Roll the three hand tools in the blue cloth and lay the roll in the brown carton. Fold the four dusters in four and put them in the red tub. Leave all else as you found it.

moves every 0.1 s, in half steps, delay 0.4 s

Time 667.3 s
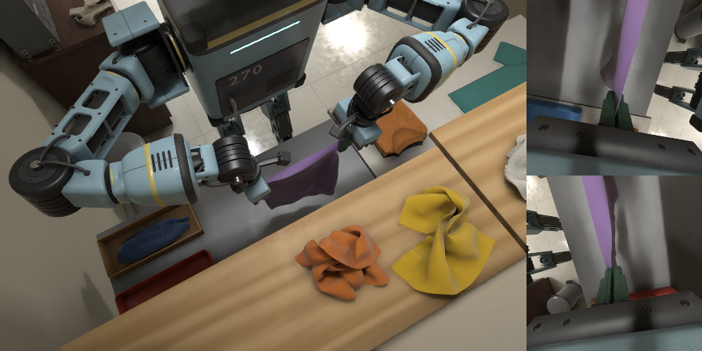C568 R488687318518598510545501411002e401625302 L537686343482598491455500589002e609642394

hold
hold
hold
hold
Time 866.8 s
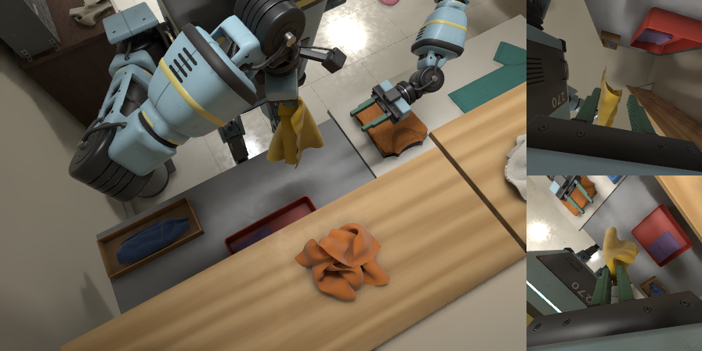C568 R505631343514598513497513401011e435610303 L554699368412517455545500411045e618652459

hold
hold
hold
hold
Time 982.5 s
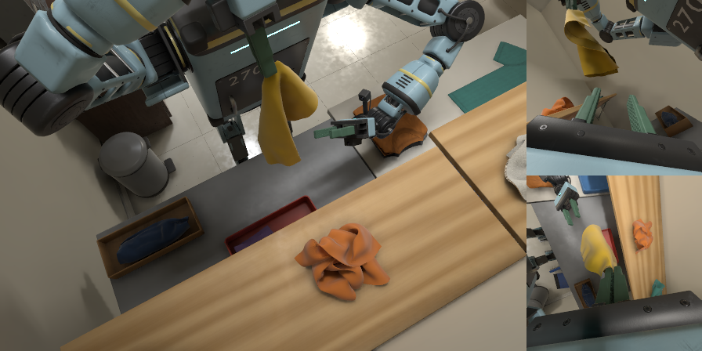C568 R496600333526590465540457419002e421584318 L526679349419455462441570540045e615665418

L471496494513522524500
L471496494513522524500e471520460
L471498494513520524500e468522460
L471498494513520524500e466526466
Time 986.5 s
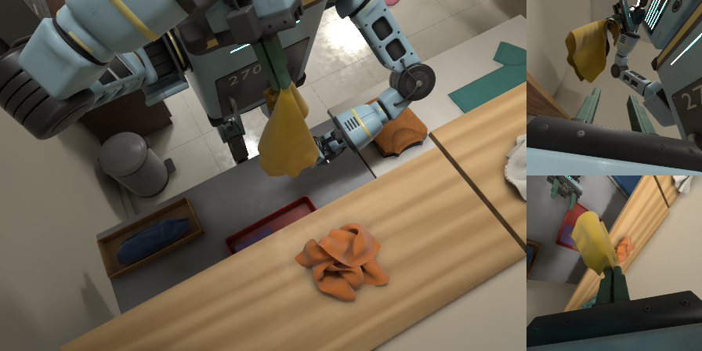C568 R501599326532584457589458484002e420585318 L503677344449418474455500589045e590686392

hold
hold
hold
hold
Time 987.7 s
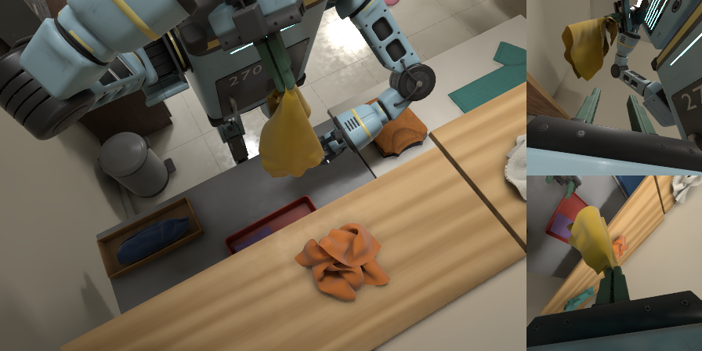C568 R502598325535582454592460497002e421585318 L503677344449418474455500589045e590687392

hold
hold
hold
hold
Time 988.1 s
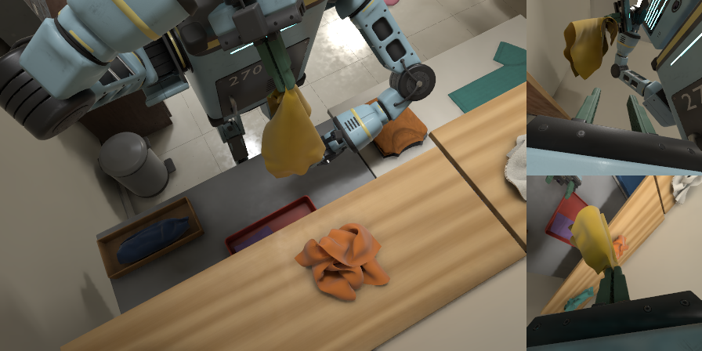C568 R502598325535582454592460497002e421585318 L503677344449418474455500589045e590687392

hold
hold
hold
hold
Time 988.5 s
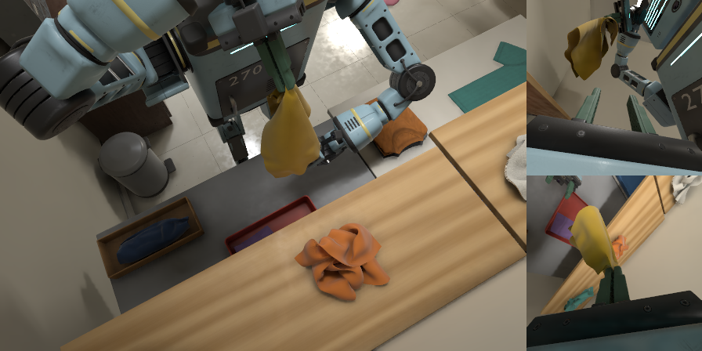C568 R502598325535582454592460497002e421585318 L503677344449418474455500589045e590687392

hold
hold
hold
hold
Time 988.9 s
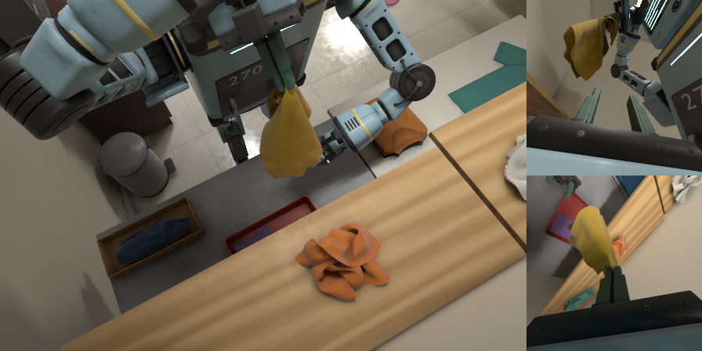C568 R502598325535582454592460497002e421585318 L503677344449418474455500589045e590687392

hold
hold
hold
hold
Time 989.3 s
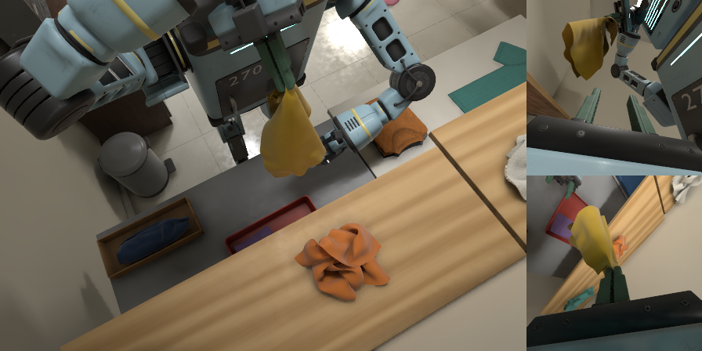C568 R502598325535582454592460497002e421585318 L503677344449418474455500589045e590687392

hold
hold
hold
R502500501 L501498498499500502520
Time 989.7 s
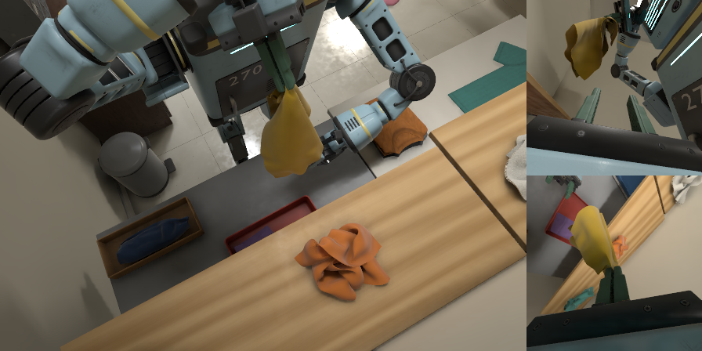C568 R502598325535582454592460497002e421585318 L503677344449418474455500589045e590687392

R510496506 L509490492495502509500
R522490511 L516484484493504515500
R528488513 L520480483492506519500
R528490513 L521478481493506520500
R527488512 L520478480493504520500e479500482
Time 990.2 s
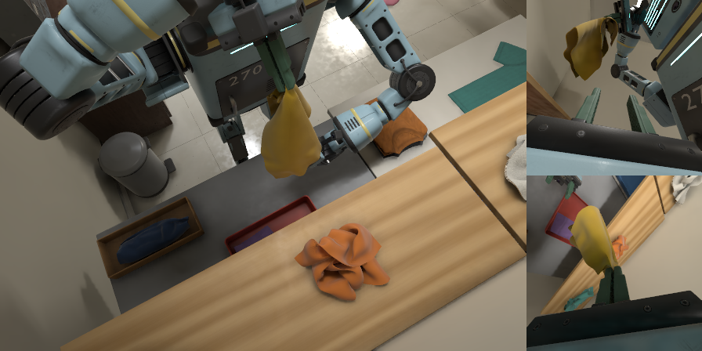C568 R502598325535582454592460497002e421585318 L503677344449418474455500589049e590687392

R524488512 L518478481492504519500
R525488513 L520478483490504521500
R527490512 L521480481493504520500
R527488512 L521478481492506519500
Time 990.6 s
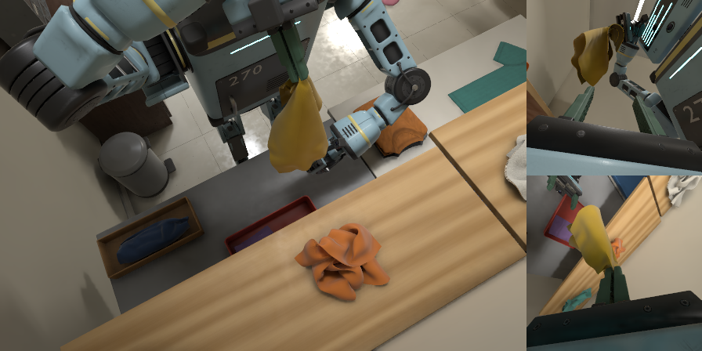C568 R507596328534582454592460497002e427583320 L506673341458411480458499591065e587688389

R525488513 L521480481492506519500
R525488513 L518480481492504519500
R527488512498500499500 L520480483493504520500e471518497
R527490512 L521480481492506522500e469526503
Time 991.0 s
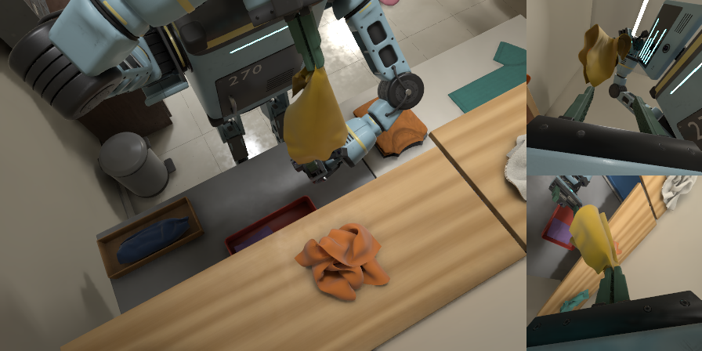C568 R513594331534582454592460497002e433580322 L511669337472405487461499592065e582688385

R524490512 L520484483492504519500e470524501
R515494507 L512490489497502510500e482514500
hold
hold
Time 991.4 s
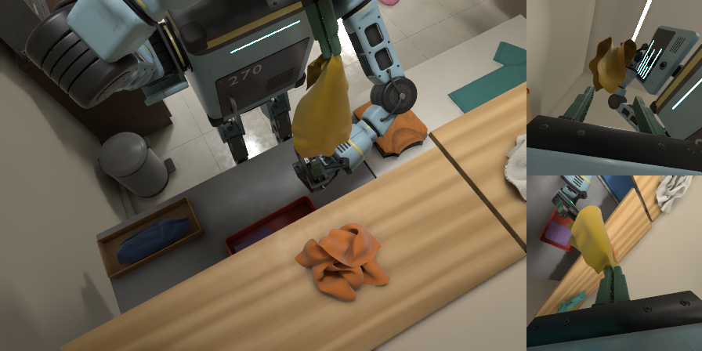C568 R519591334534582454592460497002e438578326 L516663332488401495465499594065e576690383

L500502500500500500500
R500500500 L500500500
hold
hold
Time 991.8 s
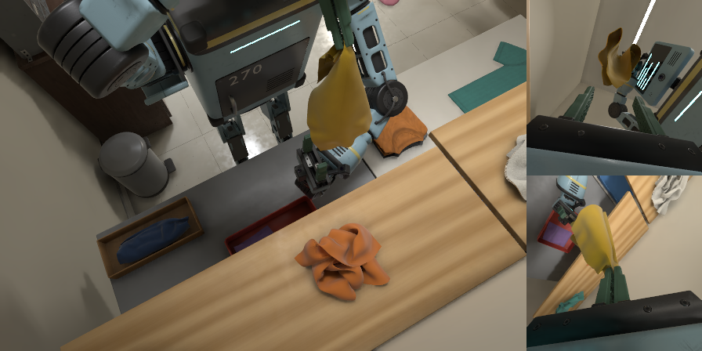C568 R523590336535582454591460497002e442577328 L519661330497400499468500595065e572693383

hold
hold
hold
hold
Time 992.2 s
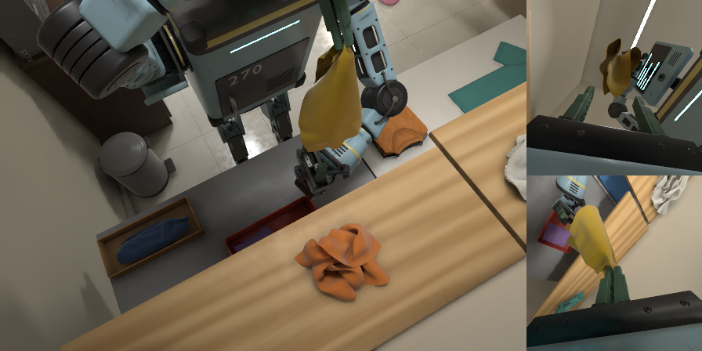C568 R523590335535582454591460497002e442577328 L519661330497400499468500595065e572693383

hold
hold
hold
hold
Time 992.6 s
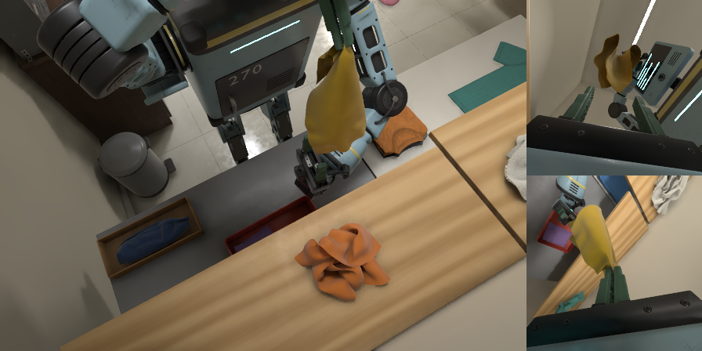C568 R523590335535582454591460497002e442577328 L519661330497400499468500595065e572693383

hold
hold
hold
hold
